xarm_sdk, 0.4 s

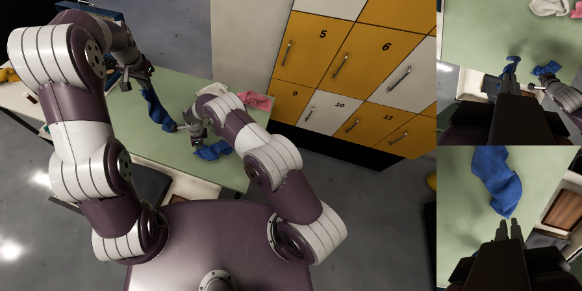R 469 93 229, 1 0 -100, -99 -13 -1, 11. L 556 262 515, 27 1 -96, -25 -96 -8, 3. Base. Head 0 60. Camera 10 2 1024, 50 0 -87, 0 -100 0
right.set_servo_cartesian([468.8, 93.3, 228.7, -179.7, 0.1, -82.3])
right.set_gripper_position(101)
left.set_servo_cartesian([556.3, 261.9, 515.3, -175.0, -14.7, -15.8])
left.set_gripper_position(26)
base.move(0.0, 0.0, 0.0)
head.move(-0.1, 60.0)

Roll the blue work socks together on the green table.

right.set_servo_cartesian([472.5, 105.5, 191.3, -179.7, 0.1, -82.4])
right.set_gripper_position(413)
left.set_servo_cartesian([556.1, 261.8, 515.5, -175.0, -14.7, -15.9])
left.set_gripper_position(25)
base.move(-0.1, 0.0, 0.0)
